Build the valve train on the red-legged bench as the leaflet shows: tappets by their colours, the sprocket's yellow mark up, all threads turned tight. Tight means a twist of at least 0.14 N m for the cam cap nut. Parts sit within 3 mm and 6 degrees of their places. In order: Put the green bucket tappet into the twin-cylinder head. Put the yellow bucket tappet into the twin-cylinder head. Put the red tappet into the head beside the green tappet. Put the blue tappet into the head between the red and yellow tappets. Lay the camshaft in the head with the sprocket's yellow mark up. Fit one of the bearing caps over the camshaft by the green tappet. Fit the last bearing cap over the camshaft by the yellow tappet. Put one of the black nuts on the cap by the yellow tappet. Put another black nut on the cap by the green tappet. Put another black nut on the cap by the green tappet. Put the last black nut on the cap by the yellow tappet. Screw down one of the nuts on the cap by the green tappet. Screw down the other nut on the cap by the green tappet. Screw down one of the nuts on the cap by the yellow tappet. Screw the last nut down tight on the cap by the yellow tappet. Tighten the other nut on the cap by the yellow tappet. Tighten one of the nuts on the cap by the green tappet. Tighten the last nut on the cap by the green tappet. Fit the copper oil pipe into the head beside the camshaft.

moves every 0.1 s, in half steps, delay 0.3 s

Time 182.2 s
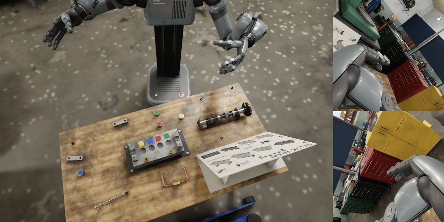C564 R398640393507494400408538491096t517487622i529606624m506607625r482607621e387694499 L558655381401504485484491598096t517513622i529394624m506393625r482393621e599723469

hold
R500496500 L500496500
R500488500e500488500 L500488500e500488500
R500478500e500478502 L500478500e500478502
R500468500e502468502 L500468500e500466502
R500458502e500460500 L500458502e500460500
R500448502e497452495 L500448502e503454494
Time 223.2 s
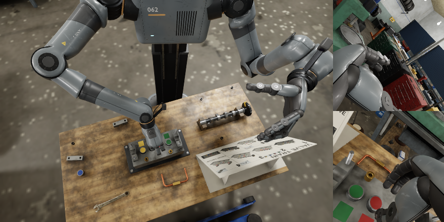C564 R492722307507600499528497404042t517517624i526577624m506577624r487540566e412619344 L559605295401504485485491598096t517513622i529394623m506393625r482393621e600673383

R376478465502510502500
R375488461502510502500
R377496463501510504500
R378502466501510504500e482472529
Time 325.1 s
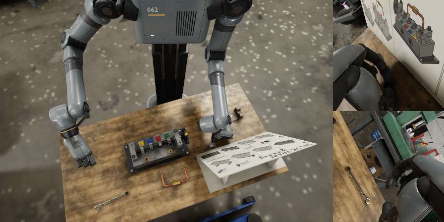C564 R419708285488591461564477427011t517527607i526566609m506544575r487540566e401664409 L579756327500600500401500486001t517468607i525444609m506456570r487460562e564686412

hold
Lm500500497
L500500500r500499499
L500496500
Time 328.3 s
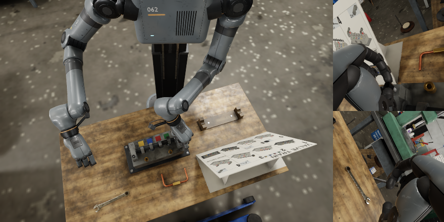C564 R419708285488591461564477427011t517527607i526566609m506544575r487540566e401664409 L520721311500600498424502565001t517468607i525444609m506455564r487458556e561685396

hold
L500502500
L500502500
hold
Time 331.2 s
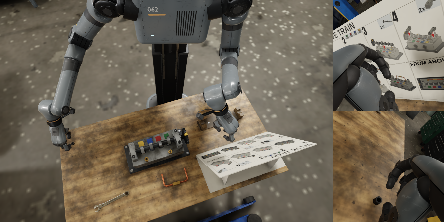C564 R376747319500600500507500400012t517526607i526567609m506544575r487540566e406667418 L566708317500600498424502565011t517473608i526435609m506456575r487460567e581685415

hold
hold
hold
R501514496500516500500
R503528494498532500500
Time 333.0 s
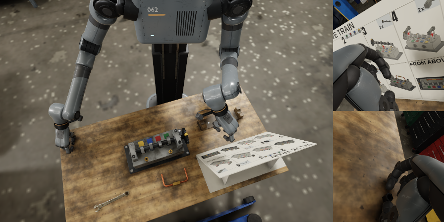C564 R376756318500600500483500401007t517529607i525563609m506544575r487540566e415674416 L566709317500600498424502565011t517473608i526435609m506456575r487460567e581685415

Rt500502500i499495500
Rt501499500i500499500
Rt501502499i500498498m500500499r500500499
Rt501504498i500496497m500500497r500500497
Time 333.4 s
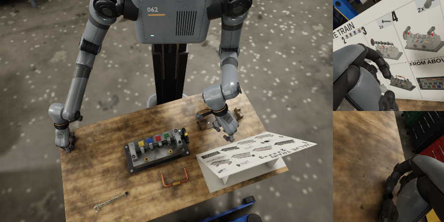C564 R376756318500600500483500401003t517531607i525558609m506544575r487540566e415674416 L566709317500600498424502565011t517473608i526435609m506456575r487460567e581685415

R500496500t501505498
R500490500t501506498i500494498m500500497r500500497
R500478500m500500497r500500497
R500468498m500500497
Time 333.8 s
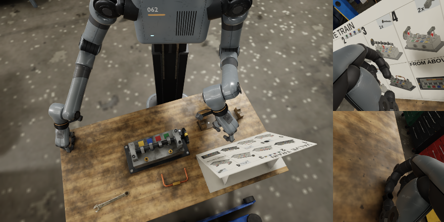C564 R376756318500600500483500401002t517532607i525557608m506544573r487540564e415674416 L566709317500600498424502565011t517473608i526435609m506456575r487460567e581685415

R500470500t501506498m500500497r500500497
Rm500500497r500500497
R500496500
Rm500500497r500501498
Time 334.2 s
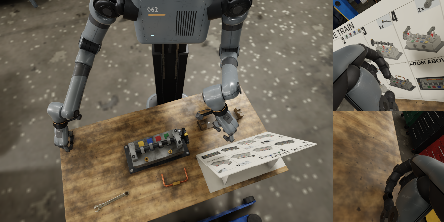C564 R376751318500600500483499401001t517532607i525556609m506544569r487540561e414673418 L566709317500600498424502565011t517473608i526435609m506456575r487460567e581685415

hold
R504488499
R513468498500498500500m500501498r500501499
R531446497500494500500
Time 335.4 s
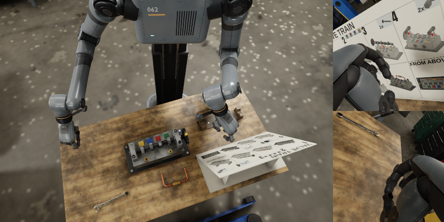C564 R400728314500600499504499400002t517532607i525556609m506545564r487542557e412671426 L566709317500600498424502565011t517473608i526435609m506456575r487460567e581685414

R619470485500466498500
R617476485498466498500e506512465
R617478483498468500500
R617484485500470500500
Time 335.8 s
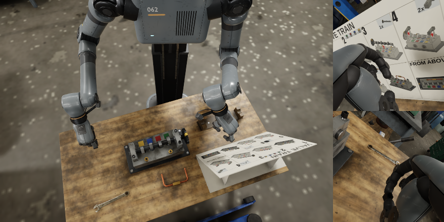C564 R422721311500600499524499403002t517532607i525556609m506545564r487542557e412671424 L566708317500600498424502565011t517473608i526435609m506456575r487460567e581685414

R610488485500472500500
R590500488498478498500
R556518492498488498500
R527522497500496498500
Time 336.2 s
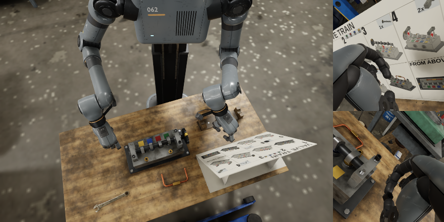C564 R450716307500600499549499413002t517532607i525556609m506545564r487542557e414674412 L566709317500600498424502565011t517473608i526435609m506456575r487460567e581685415

R510510500
hold
hold
R498508500498500500500
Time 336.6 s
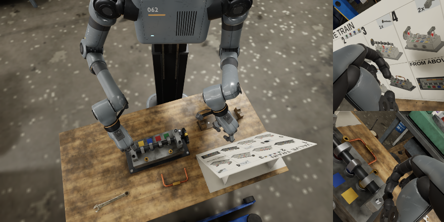C564 R461719306500600498556498417002t517532607i525556609m506545564r487542557e417676409 L566709317500600498424502565011t517473608i526435609m506456575r487460567e581685415

R496514501
R498514502
R498510500
R500510500
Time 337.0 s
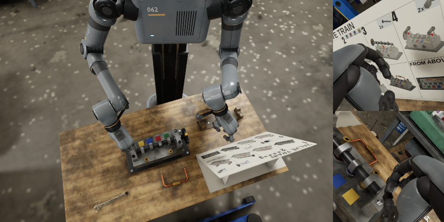C564 R461719306501600498555498417002t517532607i525556609m506545564r487542557e417676410 L566709317500600498424502565011t517473608i526435609m506456575r487460567e581685415

R500510500
R500508500
R500504500
R500504500
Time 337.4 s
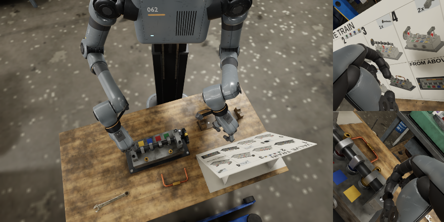C564 R461722306501600498556498417002t517532607i525556609m506545564r487542557e417676410 L566709317500600498424502565011t517473608i526435609m506456575r487460567e581685415

hold
R500504500
hold
hold
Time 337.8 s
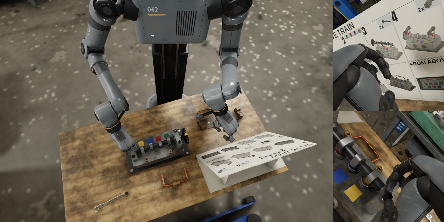C564 R461723306501600497555497417002t517532607i525556609m506545564r487542557e417677410 L566708317500600498424502565011t517473608i526435609m506456575r487460567e581685415

Rt501504499i500495497r500501499
Rt500501500i500498499r500501500
Rt500499500i500501500r500499500
Rt500499500r500499501
Rt500498500i500502500
Rt500497500i500503500
Rt501494500i501508500m500500502r500500501
Rm500499505r500499505
Rt500499500m500498507r500499505
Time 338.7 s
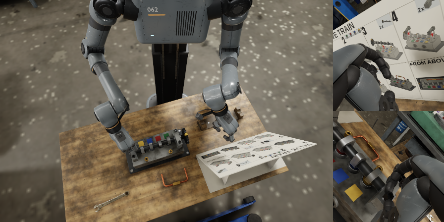C564 R461724306501600498555498417004t517530607i525558609m506545564r487542557e417677410 L566709317500600498424502565011t517473608i526435609m506456575r487460567e581685415

Rm500499507r500499506
R500496500m500500506r500500505
R500480500r500500504
R498462500
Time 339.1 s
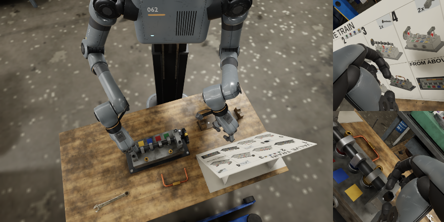C564 R461724306501600498555498417012t517525607i526565609m506544568r487541561e417677410 L566709317500600498424502565011t517473608i526435609m506456575r487460567e581685415

R498454500m500500501
R500454502
R500454502
R500458500
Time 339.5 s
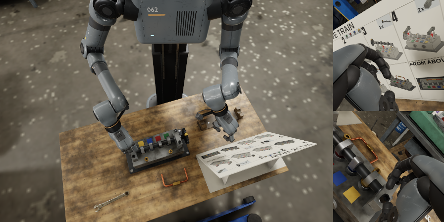C564 R461720306501600497555497417011t517527607i526565609m506544574r487540566e417676410 L566709317500600498424502565011t517473608i526435609m506456575r487460567e581685415

R500474500
R500490500
hold
hold
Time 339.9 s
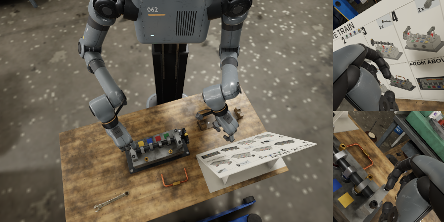C564 R460710306501600497555497417011t517527607i526565609m506544574r487540566e415675409 L566709317500600498424502565011t517473608i526435609m506456575r487460567e581685415

Rt501500501i500501500
Rt513506503i501508503m500501506r500500501
Rt535523501i503536509m500511531r500499516
Rt546542490i506559500m500553550r499526547
Rt537556474i506561487m500596529r494576546
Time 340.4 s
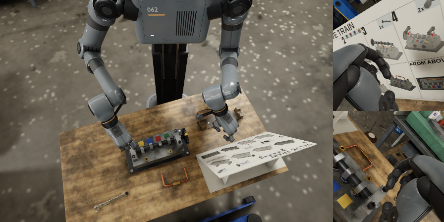C564 R460709306501600497555497417011t517527607i526566609m506544574r487540566e414675408 L566709317500600498424502565011t517473608i526435609m506456575r487460567e581685415

Rt508557465m500597495r492597518
Rt492539474i502517488m500561476r493577488
Rt490518488i501506495m500514491
Rt495501501i499492508m500493506
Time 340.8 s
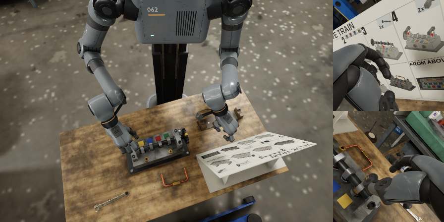C564 R460709306501600497555498417026t566563601i531622612m506591626r486563613e414675408 L566709317500600498424502565011t517473608i526435609m506456575r487460567e581685415

Rt497485510i496462524m500455520r502483510
Rt489471513i493431527m500414501r507431514
Rt477460508i492421513m500409465r508405481
Rt468459498i495446501m500441455r506424456
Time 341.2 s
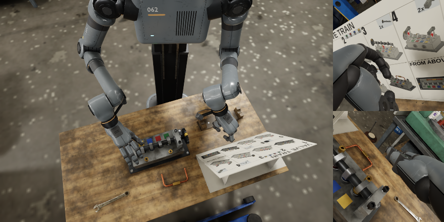C564 R460709306501600497555497417022t561599577i532634605m506642612r479639602e414675408 L566709317500600498424502565011t517473608i526435609m506456575r487460567e581685415

Rt474469493i498476497r502467453
Ri500496499m500497490r500494476
Rt491493496i500502501m500499494r500500492
R504500501498498500500t492495496i501509503m500500495r500500497
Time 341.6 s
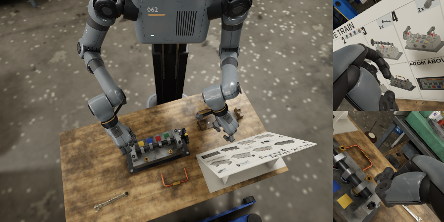C564 R460709306501600497555497417000t536556587i524549624m506545584r487542582e414675408 L566709317500600498424502565011t517473608i526435609m506456575r487460567e581685415

R525496498496494497500t493494497i501511504
R547492498497488495500t493495496i501512504
R568492496493482493500t494495497i501513505
R580496496492476488500t494495496i501515506e520512479
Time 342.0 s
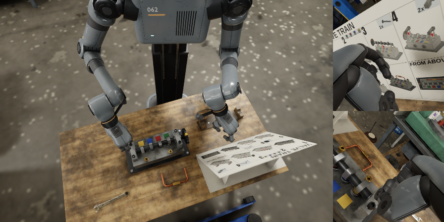C564 R461709306501600497556497417000t535548586i523537619m506544576r487540568e415675408 L566709317500600498424502565011t517473608i526435609m506456575r487460567e581685415

R584500497490472486500t495495496e520512477
R584502497490472486500t495494496e519508475
R584504497490472486500i501516506
R582506495490472488500t496493496
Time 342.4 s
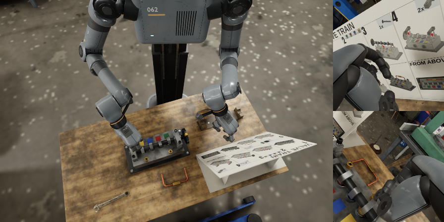C564 R476708305508599493567489427000t535547586i523536619m506544575r487540567e418677403 L566709317500600498424502565011t517473608i526435609m506456575r487460567e581685415

R584510495488472488500t496493496i501517507
R584512495490472486500t496492496i501518507
R580518496490474486500
R576524497492476488500t494494496i501518507
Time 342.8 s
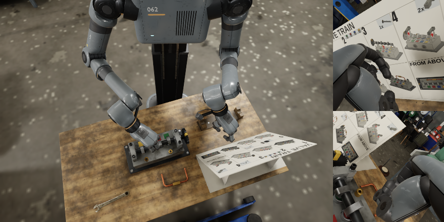C564 R495709303519597488580477444000t535545585i523535618m506544575r487540567e422678396 L566708317500600498424502565011t517473608i526435609m506456575r487460567e581684415

R555536498495484493500
R533540498497492495500t494495496e524508492
R514526501t495495496
Rt496495496
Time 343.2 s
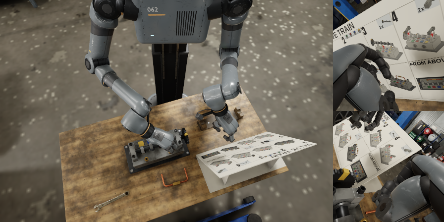C564 R512714303530595487586467461000t536544585i522535618m506544575r487540567e427679389 L566709317500600498424502565011t517473608i526435609m506456575r487460567e581684415

hold
Rt494495496
R498502500
Rt495495496
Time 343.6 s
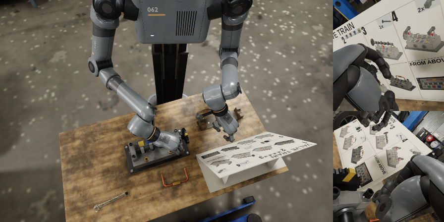C564 R515718302532594487586466463000t536544585i522535618m506544575r487540567e429680389 L566709317500600498424502565011t517473608i526435609m506456575r487460567e581684415

R495504507t496495496
R488508522
R490510533t494495496
R500506533t494496496 L500498502
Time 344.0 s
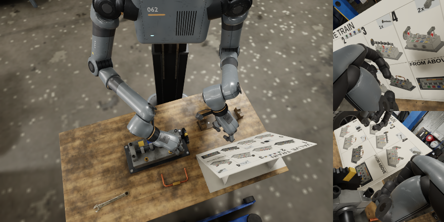C564 R515718302532594487586466463000t536544585i522535618m506544575r487540567e429680389 L566709317500600498424502565011t517473608i526435609m506456575r487460567e581684415

R506500521t494495496
Rt494495495
hold
Rt494496496
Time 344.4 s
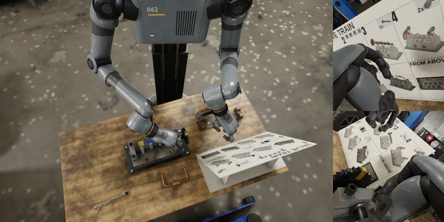C564 R513720308532594487586466463000t536543585i522535618m506544575r487540567e427680394 L566708317500600498424502565011t517473608i526435609m506456575r487460567e581684415

Rt494495496
R503500507t494495495
R508500514
R514500513t494496496
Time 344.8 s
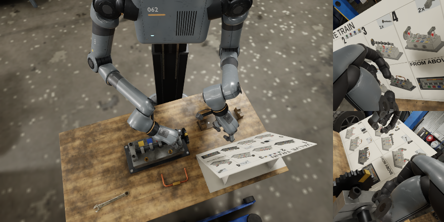C564 R514720309531594487586466463000t536543584i522535618m506544575r487540567e427680395 L566708317500600498424502565011t517473608i526435609m506456575r487460567e581684415

R517500505t494495495
R519500495
R514500488
R507500483t494496496
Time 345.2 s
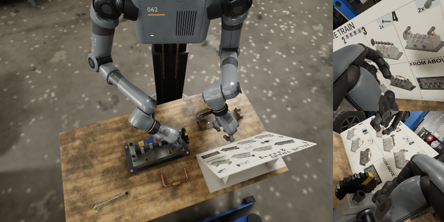C564 R516720311531594487586466463000t536543584i522535618m506544575r487540567e428681396 L566708317500600498424502565011t517473608i526435609m506456575r487460567e581684415

R500498480t494495495i502519508
R492500476i502521508
R484500475i502523509
R480502486t494496496i502525510
